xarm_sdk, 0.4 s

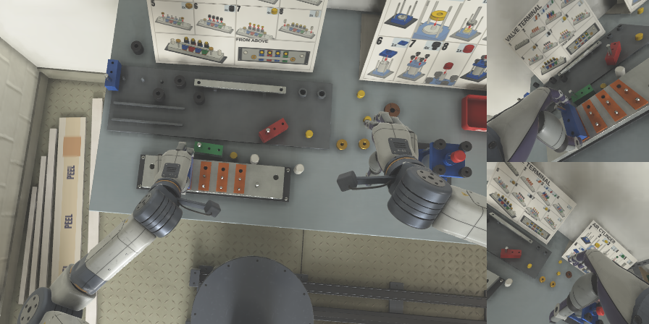R 498 -162 264, 0 0 -100, 100 1 0, 96, tips 15 -12 123, 21 106 124, 4 106 125, -13 107 122, -28 104 102. L 447 221 79, 1 -1 -100, -100 0 -1, 66, tips 15 -6 125, 23 -88 126, 6 -88 125, -10 -42 56, -22 -41 51. Camera 325 86 1078, 16 0 -99, 9 -100 1
right.set_servo_cartesian([497.9, -161.7, 263.9, -179.9, 0.0, 90.3])
right.set_gripper_position(850)
right.move_thumb(15.0, -12.1, 123.1)
right.move_index(21.1, 105.7, 124.2)
right.move_middle(4.0, 106.4, 125.3)
right.move_ring(-12.5, 106.8, 121.6)
right.move_little(-28.1, 104.4, 102.2)
left.set_servo_cartesian([446.5, 221.3, 79.0, -179.3, -0.5, -90.2])
left.set_gripper_position(588)
left.move_thumb(15.0, -6.1, 124.6)
left.move_index(23.1, -87.5, 125.6)
left.move_middle(5.9, -87.6, 125.3)
left.move_ring(-10.0, -42.4, 56.0)
left.move_little(-21.7, -41.4, 51.1)

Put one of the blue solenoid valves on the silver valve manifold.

right.set_servo_cartesian([497.7, -161.6, 264.0, -179.9, 0.0, 90.3])
right.move_thumb(14.9, -12.0, 123.1)
right.move_index(21.1, 105.6, 124.3)
right.move_middle(3.9, 106.3, 125.3)
right.move_ring(-12.6, 106.7, 121.6)
right.move_little(-28.1, 104.3, 102.2)
left.set_servo_cartesian([446.5, 221.0, 70.4, -179.3, -0.5, -90.2])
left.set_gripper_position(458)
left.move_thumb(16.0, -30.2, 122.4)
left.move_index(22.4, -74.2, 125.3)
left.move_middle(6.5, -75.4, 124.1)
left.move_ring(-10.6, -42.0, 56.2)
left.move_little(-21.3, -41.4, 51.0)
